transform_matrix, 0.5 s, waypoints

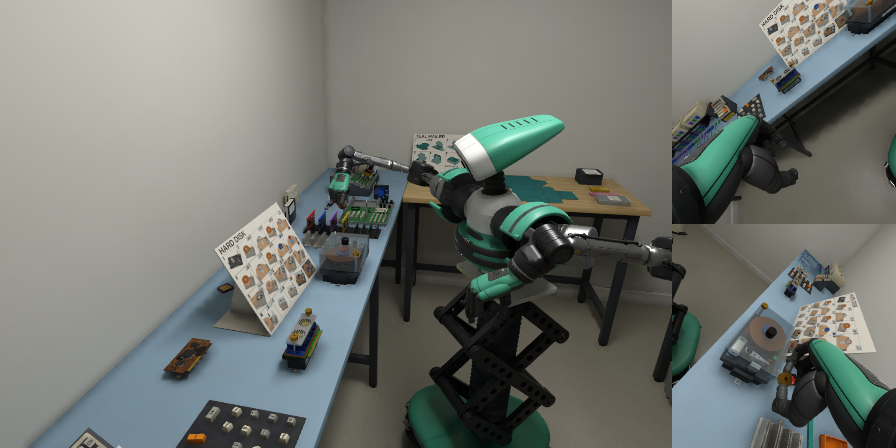R 397 -454 196, -1 0 -100, 53 85 0, 8, tips 17 31 106, 18 62 108, 6 45 63, -10 42 56, -22 42 51. L 330 403 223, -1 0 -100, -87 50 1, 21, tips 15 -22 125, 15 -72 126, 7 -43 74, -10 -40 66, -21 -39 60. Base. Camera 834 1079 762, -24 -90 -37, -96 26 -2
right matrix: -0.848 0.530 -0.007 0.397 0.531 0.848 -0.001 -0.454 0.005 -0.005 -1.000 0.196; gripper: 0.008; thumb: 0.017 0.031 0.106; index: 0.018 0.062 0.108; middle: 0.006 0.045 0.063; ring: -0.010 0.042 0.056; little: -0.022 0.042 0.051
left matrix: -0.501 -0.866 -0.009 0.330 -0.866 0.501 -0.005 0.403 0.009 0.005 -1.000 0.223; gripper: 0.021; thumb: 0.015 -0.022 0.125; index: 0.015 -0.072 0.126; middle: 0.007 -0.043 0.074; ring: -0.010 -0.040 0.066; little: -0.021 -0.039 0.060
base: 0.000 0.000 0.000

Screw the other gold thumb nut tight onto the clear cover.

right matrix: -0.957 0.289 -0.005 0.432 0.289 0.957 -0.002 -0.432 0.004 -0.003 -1.000 0.171; gripper: 0.000; thumb: 0.017 0.033 0.104; index: 0.019 0.057 0.105
left matrix: -0.501 -0.866 -0.009 0.330 -0.866 0.501 -0.005 0.403 0.008 0.005 -1.000 0.224; little: -0.021 -0.039 0.059
